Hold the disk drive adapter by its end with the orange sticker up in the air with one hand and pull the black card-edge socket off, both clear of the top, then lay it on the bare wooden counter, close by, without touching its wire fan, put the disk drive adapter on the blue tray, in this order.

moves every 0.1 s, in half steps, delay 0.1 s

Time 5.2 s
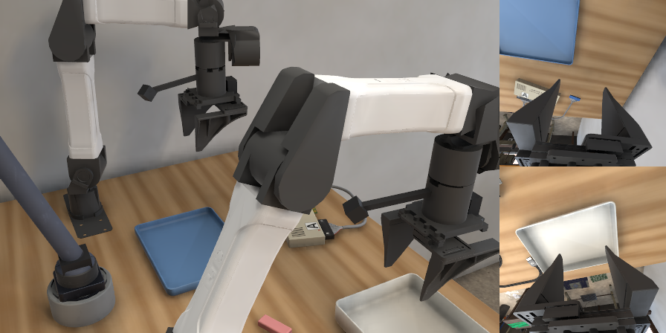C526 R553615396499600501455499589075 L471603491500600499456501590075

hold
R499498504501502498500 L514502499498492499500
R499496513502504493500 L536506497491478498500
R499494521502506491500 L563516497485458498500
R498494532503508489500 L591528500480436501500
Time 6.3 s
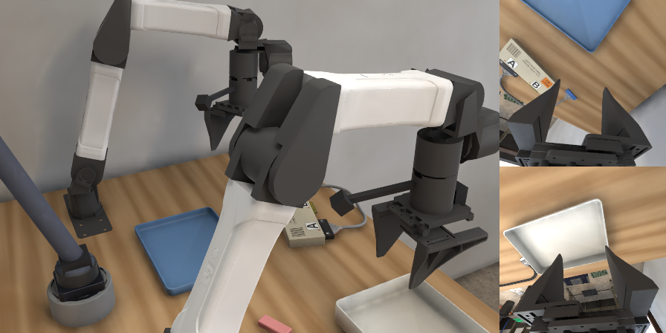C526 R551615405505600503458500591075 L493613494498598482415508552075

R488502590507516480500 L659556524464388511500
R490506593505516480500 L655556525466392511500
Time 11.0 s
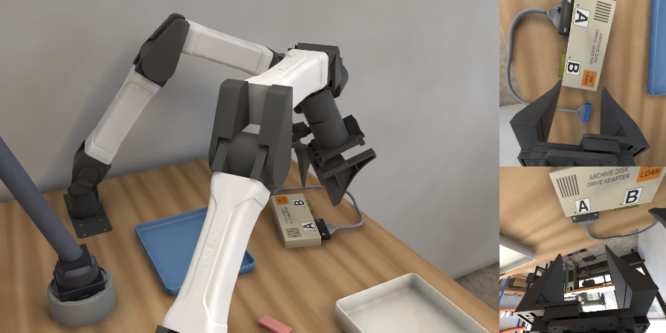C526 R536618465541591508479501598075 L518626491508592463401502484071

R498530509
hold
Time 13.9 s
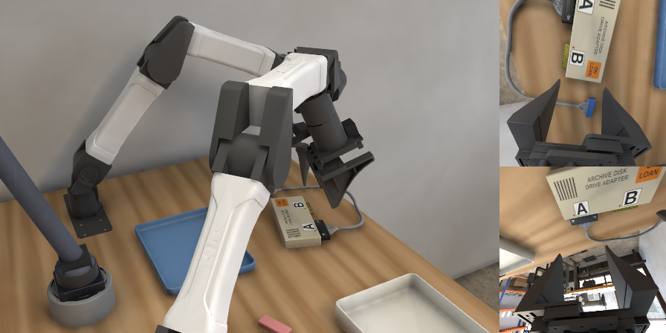C526 R536619466541591508479501598075 L519631497507593464401501484075

L510512481498498492500
L505532478497498497500
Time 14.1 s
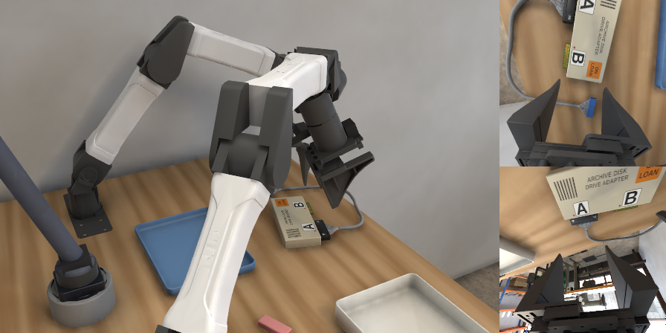C526 R536619466541591508479501598075 L520632497508593464401502484075

L502544475496498499500
L503546472496500501500
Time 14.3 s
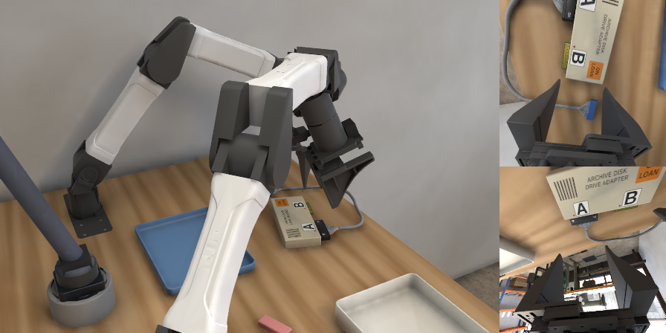C526 R536619466541591508479501598075 L519635496507593464401501483075

L502546475494500501500
L501540479495500503500
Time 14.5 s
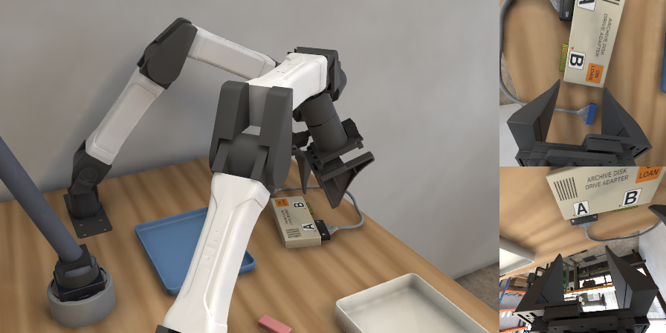C526 R536619466541591508479501598075 L519637495507593464401501484075

L499534482
L497532486
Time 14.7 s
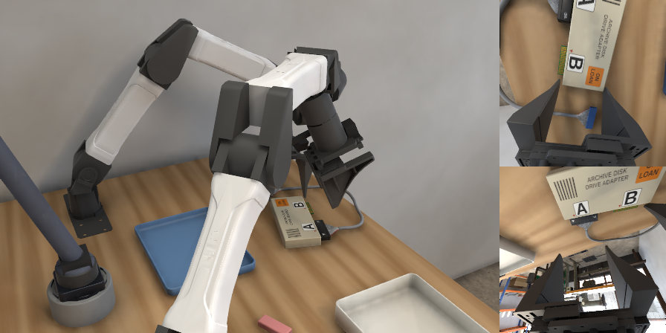C526 R536619466541591508479501598075 L520638494508593464401502484075

hold
L495522489495498505500
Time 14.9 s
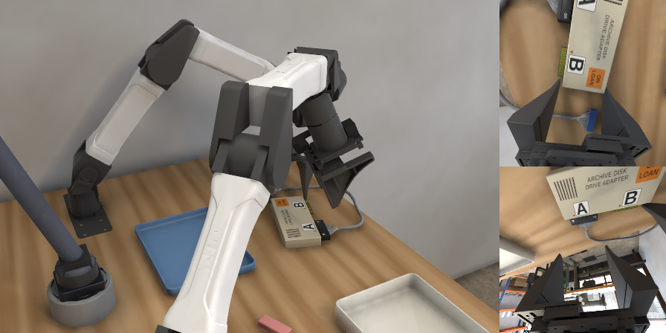C526 R536619466541591508479501598075 L520639494508593464401502484075

hold
hold
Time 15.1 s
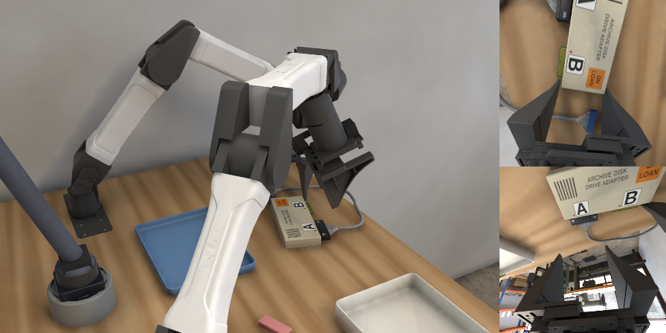C526 R536619466541591508479501598075 L520639494508593464401502484075

R501492496 L495518489495498505483
R504486493
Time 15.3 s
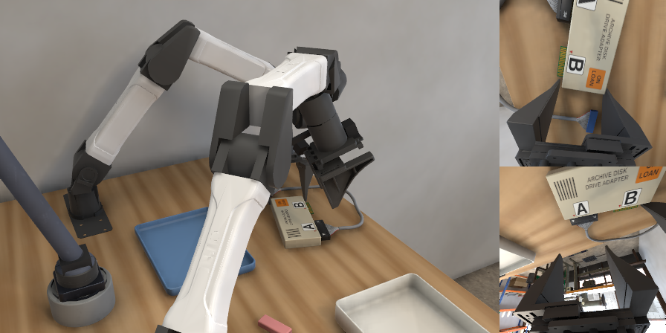C526 R536619466541591508479501598075 L520639494508593463401502483070

R506488490499498502500
R506490490497498503500
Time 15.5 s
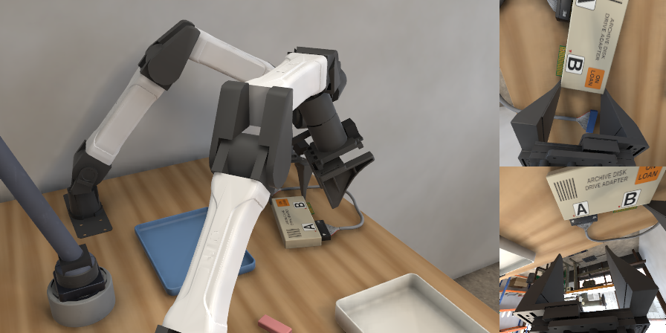C526 R536619465541591508480501598075 L520639494508593463401502483069

R504494493
R503498497 L497512488
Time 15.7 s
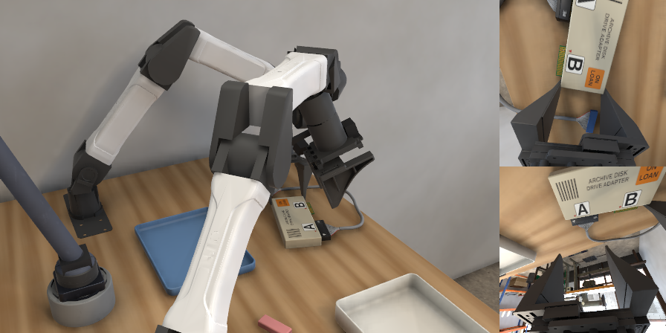C526 R537617465541591508479501598075 L520639494508593463401502483069

R502506500497500505500 L500478485494500500500
R499510502497500505500 L506440482492500494500
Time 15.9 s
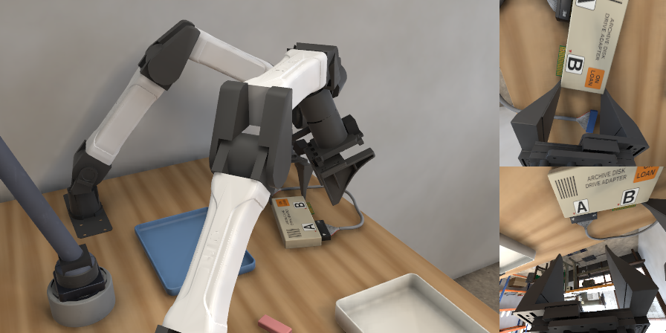C526 R537617465541591508479501598075 L520639494507593463401501483069

R496516509499500502500 L503416479
R494526516 L499396478
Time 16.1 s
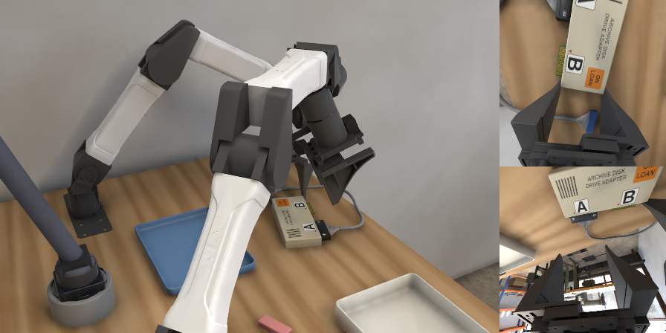C526 R537617466541591508479501598075 L519638494507593463401501483069

R491534513 L499378478492500492500
R491538513496502501500 L499368478
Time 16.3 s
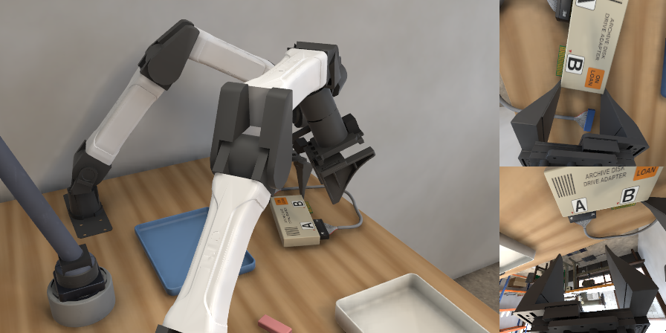C526 R536617466541591508479501598075 L519635493506593463401499484069

R494538510 L501376479494500485500
R494534508496502501500 L503396479
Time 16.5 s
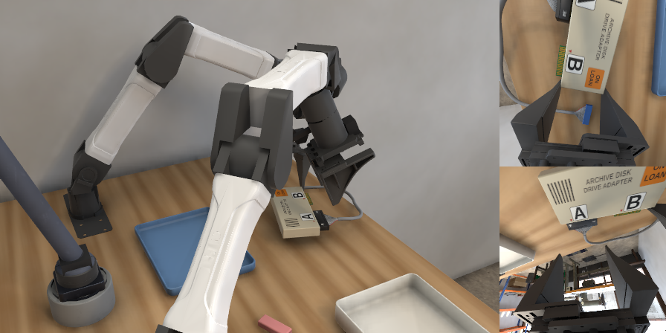C526 R536618466541591508479501598075 L519629493507593463401501484069

R493534506 L503420479493500487500
hold
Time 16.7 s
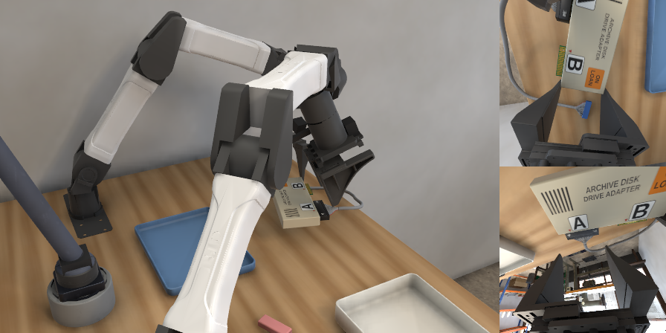C526 R536618467541591508479501598075 L518625493508593463401502484069

hold
hold
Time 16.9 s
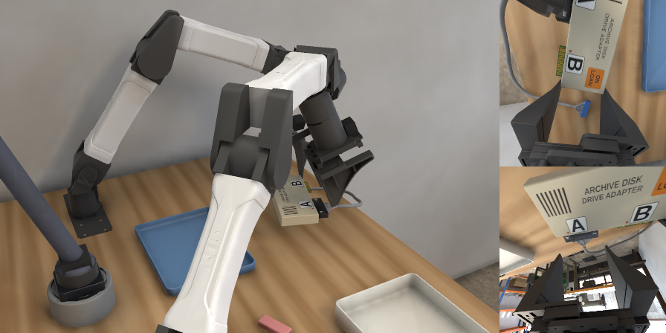C526 R536619467541591508479501598075 L518625492508593463401502484069

hold
R498504509503502497500
R499488513511502495500
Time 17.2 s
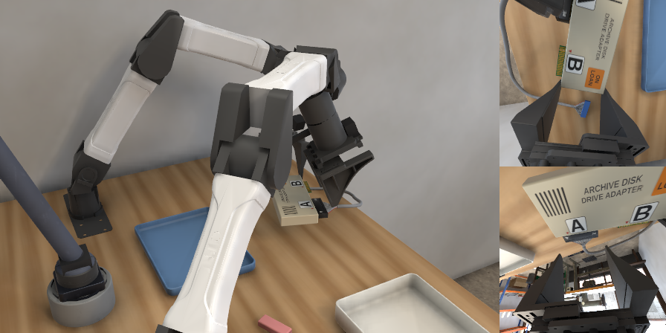C526 R536619467541591508479501598075 L518625492508593463401502484069

R498490515513502493500
R496494516515502492500
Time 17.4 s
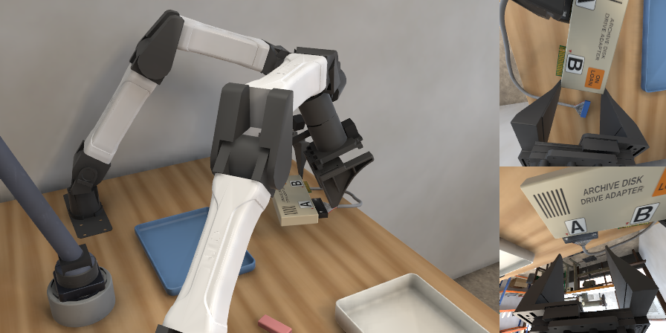C526 R536620467541591508480501598075 L518625492508593463401502484069

R492492517
R489492515
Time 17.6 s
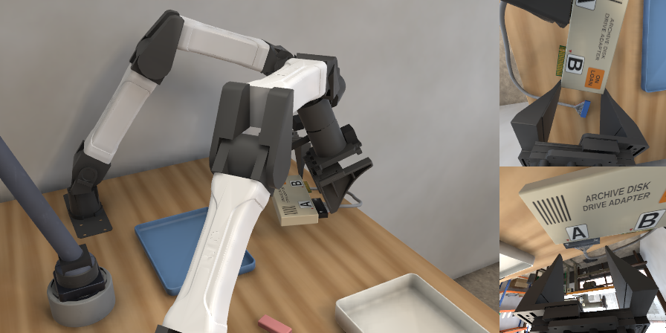C526 R535622467541591508480500598075 L518625492508593463401502484069

R489496513513502493500
R490498509509502494500
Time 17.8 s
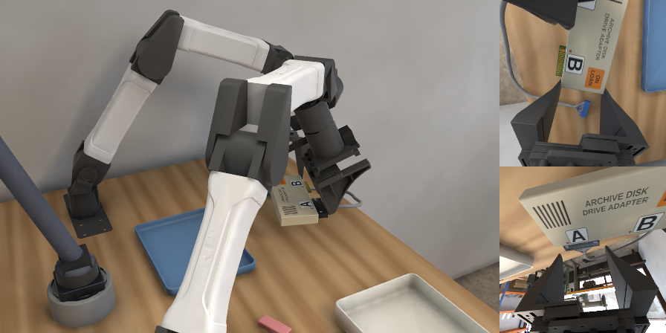C526 R534622467541591510480499598075 L518625492508593463401502484069

R491498506
R495492505505502495500
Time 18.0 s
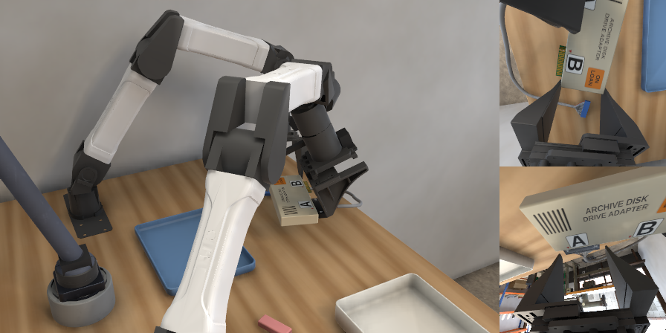C526 R534624467541591509480499598075 L518625492508593463401502484069

R497486505
R497480505
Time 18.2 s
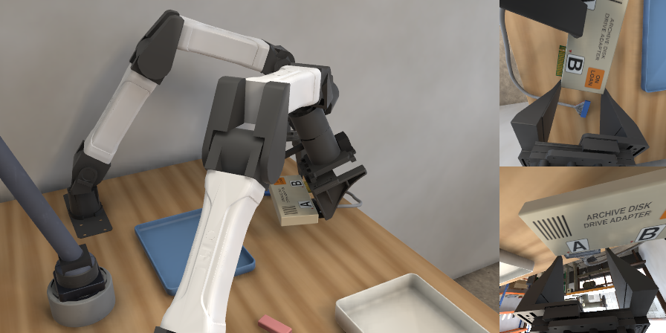C526 R533625467541591509480499598075 L518625492508593463401502484069

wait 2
R499478504507502494472
hold
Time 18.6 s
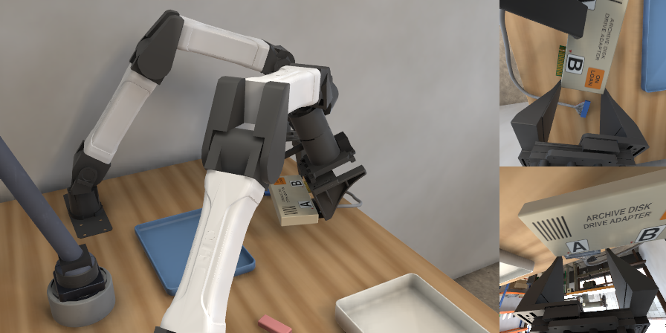C526 R533625467542591509480499598075 L518625492508593463401502484069

R499478504
hold
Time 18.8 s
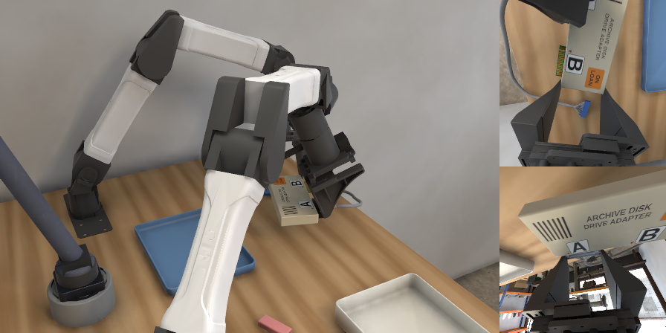C526 R533625467542590509480500598058 L518625492508593463401502484069

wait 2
R529478507509510487500 L485470481490500502500
R558478508514520480500 L460484479490502517500
R587470509517532471500 L438488474488502528500
R613460513524542463500 L416486470485504539500
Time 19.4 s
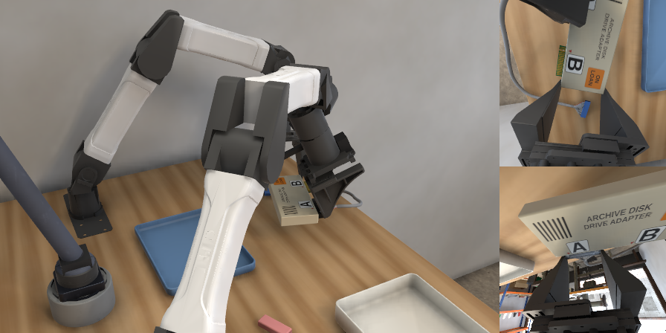C526 R534625466542590508482500598057 L517625492507593463401501484069

R633452514530548453500 L396484464483506548500
R650444516532550449500 L379482460483512554500
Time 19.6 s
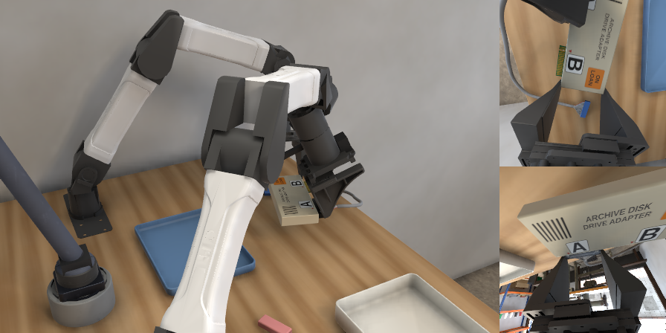C526 R535625466543590508483499599057 L517625492507593463401500483069

R645444517529540450500 L371482456482522550500
R633446520523528451500 L368482453483534546500
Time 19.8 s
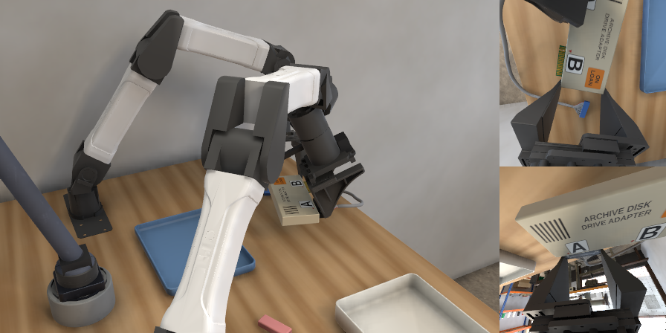C526 R535625466544590507485499599057 L517625492506593463401499483069

R621448521517514454500 L366482449483546539500
R609450524514502455500 L365482447482556535500
R603452524512496456500 L363482446484562533500
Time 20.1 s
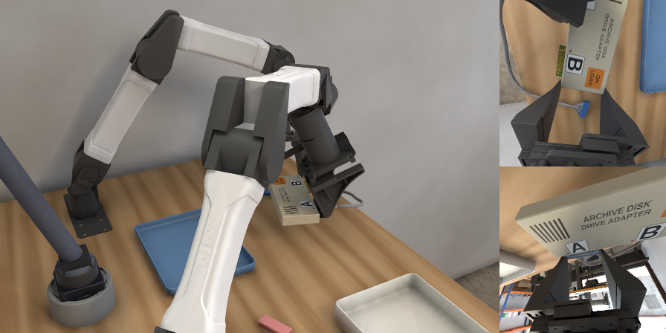C526 R535625466544590507485499599057 L517625492506593463401499483069

L363482446483562531500
R611452524516508457500 L367482449482552535500
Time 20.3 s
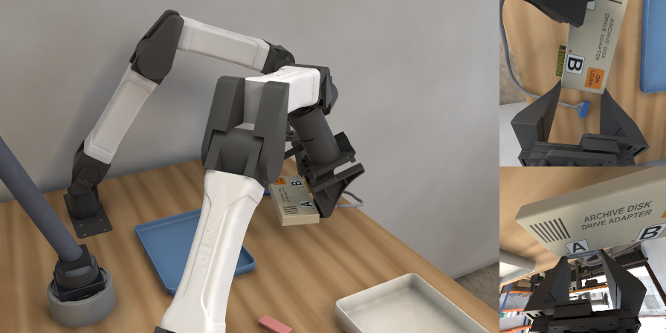C526 R535625466544590508482501598057 L517625492506593463401500485069

R619450522522522455500 L375482453484538541500
R629450519526536454500 L380482458483526546500
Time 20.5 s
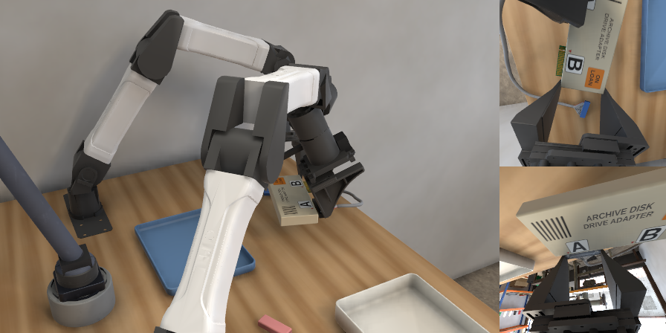C526 R535625466544590508481501598057 L517625492506593463401500485069

R634448518531546453500 L385482463484514550500
R636448517532550455500 L390482466484508550500
R634450518532550455500 L395484467484504550500
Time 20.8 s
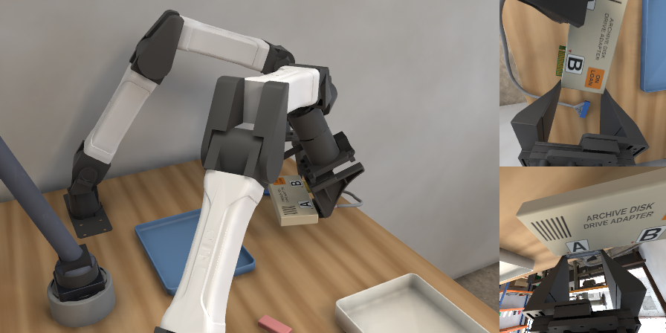C526 R535625466544590507484500599057 L516625492505593463401499484069

R626452518526538456500 L394484463484516543500
R614454519520524458500 L391484459485528537500
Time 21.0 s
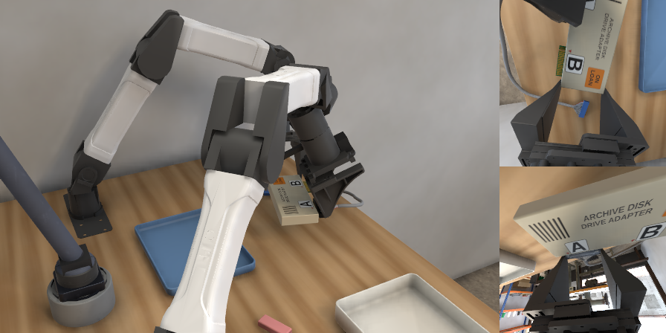C526 R535625466544589507485499599057 L516625492505593463401499483069

R604454521516510459500 L387484454486540533500
R597456523513500462500 L383484451485552529500
R592456522509494463500 L380484450484558527500
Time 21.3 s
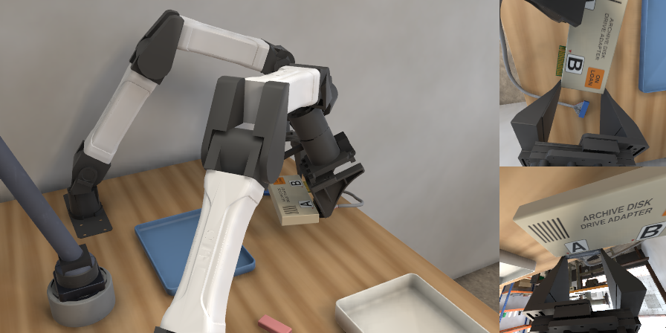C526 R535625466544589507485499599057 L516625492505593463401499483069

R588458523509490463500 L378484448485562524500
R584460524510492465500 L384484451485558524500
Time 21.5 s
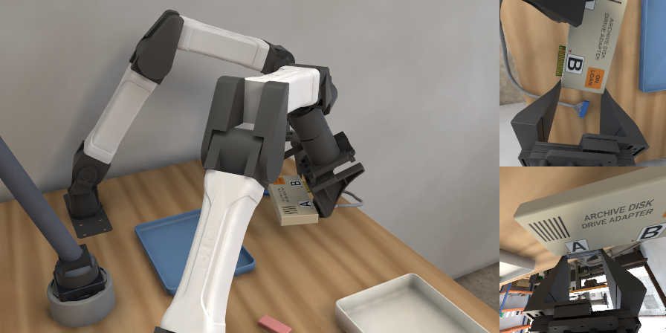C526 R535625466543590508481501598057 L516625492505593463401500486069

R582462523510496467500 L393484453487552524500
R578464522511502468500 L404486456487544522500
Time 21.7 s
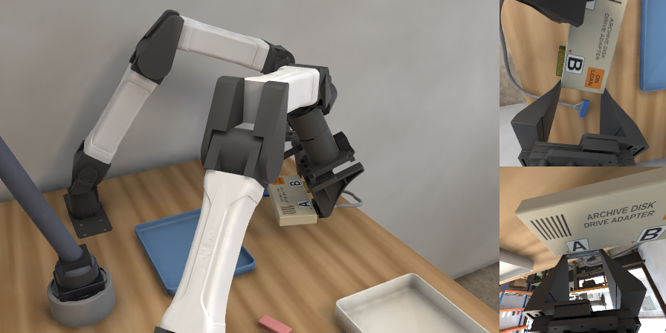C526 R535625466543590508480501598057 L516625492505593463401500486069

R575468520513506470500 L414486460489536521500
R575468520 L416486461489534521500
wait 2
R589464519516518467500 L414486462488526528500
R603462517522530464500 L411486465486518534500
R617458516527542460500 L409486467486510541500
R628454515530550457500 L407486468485502545500
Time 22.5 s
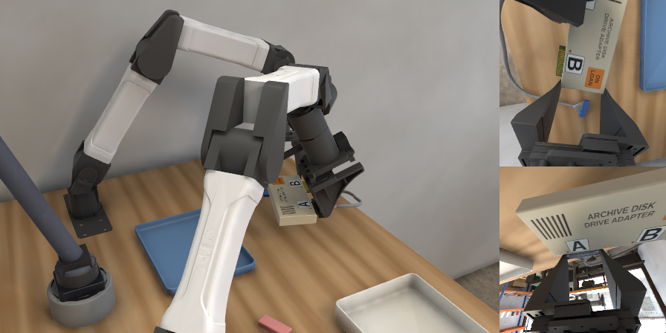C526 R535625466543590508480501598057 L516625492506593463401500486069

R630454515532552457500 L405486468485500545500
R628454515 L405486468485504545500
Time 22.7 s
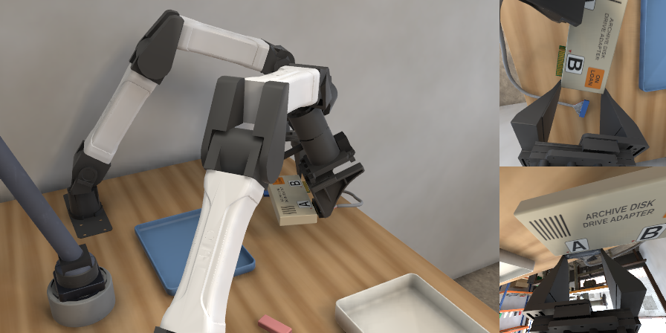C526 R535625466544590507484499599057 L516625492505593463401499483069

R620454517525536459500 L402486465486514541500
R614456519521526460500 L397486460486524536500
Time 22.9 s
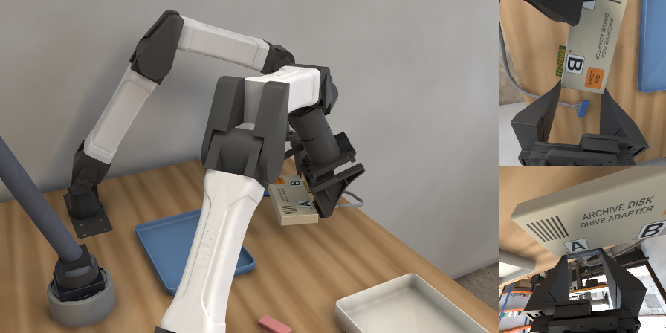C526 R536625466544589507485499599057 L516625492505593462401499483069

R606456519517516461500 L392484457486534534500
R600456520515506461500 L387484454485544531500
R594458522511498462500 L383484451486552528500
R588458523509490463500 L380484450485560524500
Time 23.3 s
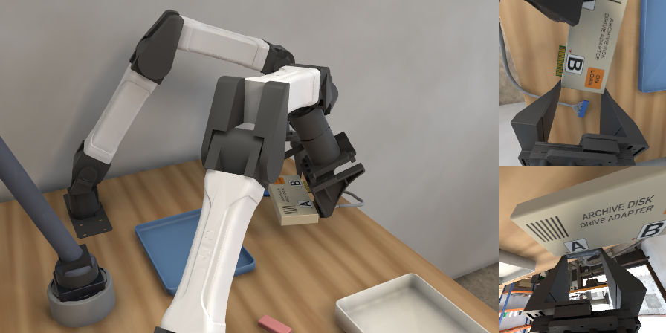C526 R536625466544589507485499599057 L516625492505593462401499483069

R584460524509492463500 L382484449
R554468517506492476500 L422484462487538516500
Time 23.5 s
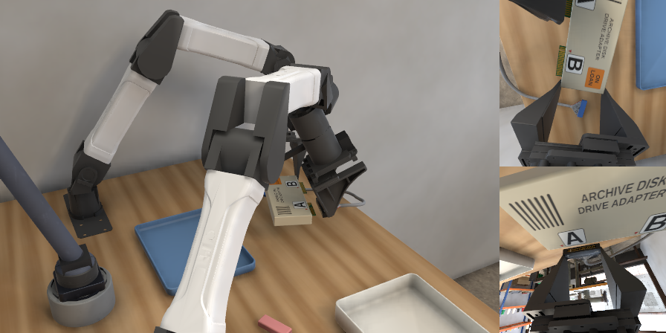C526 R541624467550586509483499599057 L509625489495592461400493496069

R516478513503496489500 L476484485492512502500
R496486509503500497500 L508488500497494497500
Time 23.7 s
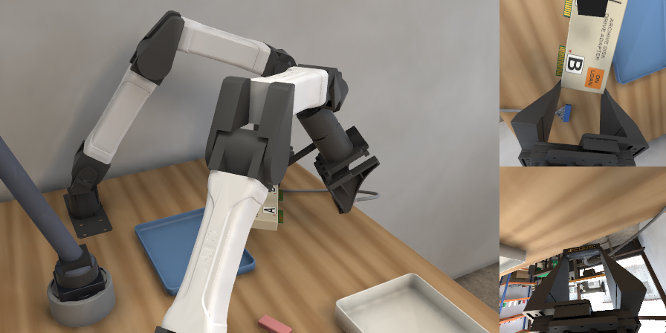C526 R544623468554583511481500598057 L504625487487591460401489506069

L515490500497488497500
R498488507504504501500
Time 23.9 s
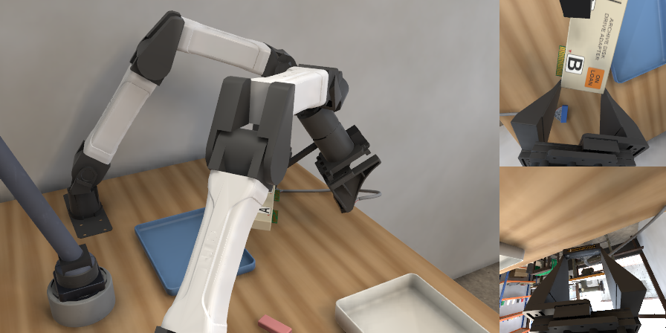C526 R544623468554583511481500598057 L504625487488591460401489506069

hold
L510488498
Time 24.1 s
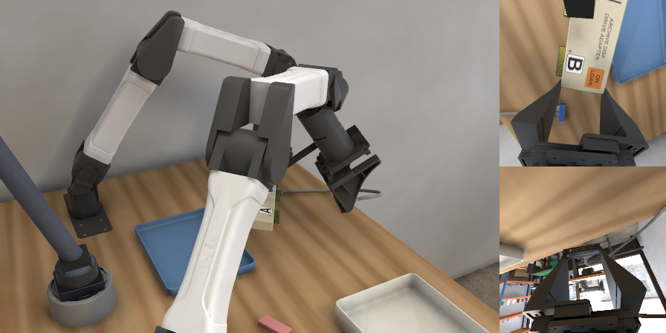C526 R544623468554583511482499598057 L505625487489591460401489504069

R498488507504502499500
R497492505
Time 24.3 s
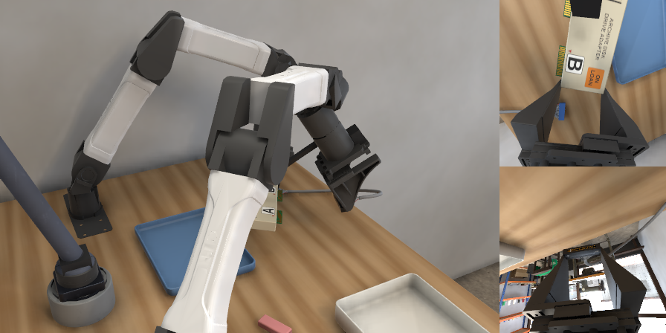C526 R544622468554583511482499598057 L505625487489591460401489503069

hold
hold
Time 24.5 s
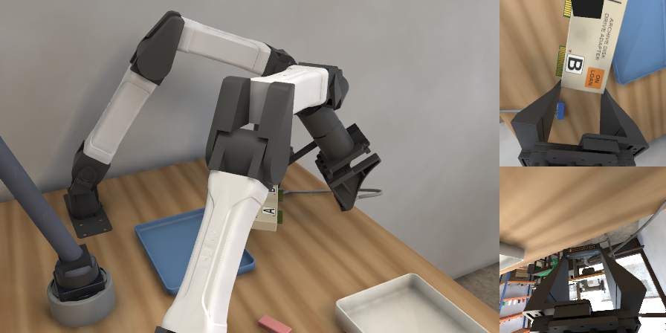C526 R544622468554583511482499598057 L505625487489591460401489502069

R493520506501500506500 L500482485496490491500
R487546505499500513500 L496480476496482484500
